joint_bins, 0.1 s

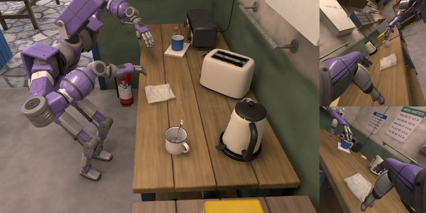R joints 115 62 -73 136 64 -43 34, 458 -45 1013, 27 33 -90, 57 70 43, 96, tips 15 -12 123, 21 105 124, 4 107 125, -12 107 121. L joints 93 117 -58 132 139 -34 -43, 385 302 1022, 29 -24 -93, -71 60 -37, 96, tips 15 12 123, 21 -106 124, 4 -106 126, -13 -107 122. Torso joints 343. Camera 905 -933 1691, -25 71 -66, 95 32 -2

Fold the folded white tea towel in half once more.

done
